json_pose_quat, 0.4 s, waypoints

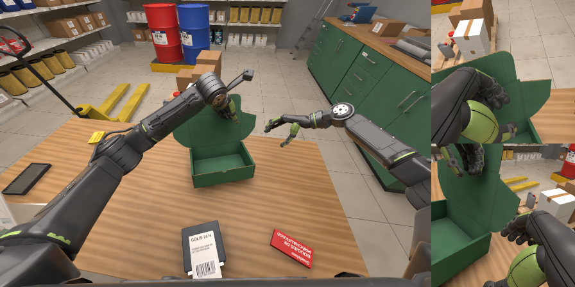R 535 -256 967, -22 54 -82, 81 57 16, 72, tips 15 3 124, 21 90 125, 4 90 125, -12 91 121, -28 93 108. L 570 -85 1043, 0 -46 -89, -98 -16 8, 28, tips 15 -25 124, 21 -68 126, 4 -68 126, -12 -69 122, -28 -71 109. Base. Head -1 48. Camera 103 -4 1413, 67 -1 -74, -2 -100 0
{"right": {"position": [0.535, -0.256, 0.967], "rotation": [0.225, -0.420, -0.855, -0.203], "gripper": 0.072, "thumb": [0.015, 0.003, 0.124], "index": [0.021, 0.090, 0.125], "middle": [0.004, 0.090, 0.125], "ring": [-0.012, 0.091, 0.121], "little": [-0.028, 0.093, 0.108]}, "left": {"position": [0.570, -0.085, 1.043], "rotation": [0.180, 0.746, -0.624, 0.150], "gripper": 0.028, "thumb": [0.015, -0.025, 0.124], "index": [0.021, -0.068, 0.126], "middle": [0.004, -0.068, 0.126], "ring": [-0.012, -0.069, 0.122], "little": [-0.028, -0.071, 0.109]}, "base": [0.000, 0.000, 0.000], "head": [-0.017, 0.837]}

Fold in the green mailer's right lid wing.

{"right": {"position": [0.596, -0.246, 0.983], "rotation": [0.274, -0.525, -0.773, -0.228]}, "left": {"gripper": 0.012, "thumb": [0.015, -0.032, 0.125], "index": [0.021, -0.058, 0.126], "middle": [0.004, -0.058, 0.126], "ring": [-0.012, -0.061, 0.122], "little": [-0.028, -0.062, 0.109]}}
